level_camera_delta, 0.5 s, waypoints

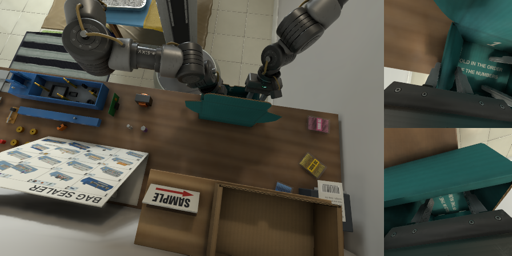R 99 658 277, 41 91 -8, 18 0 98, 70. L 218 636 265, -10 93 -34, -98 -4 17, 34. Base. Camera 1456, -3 97 26, 100 3 0

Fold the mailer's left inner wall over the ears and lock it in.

R500508501500499501501 L508515499500499495484 B500500499
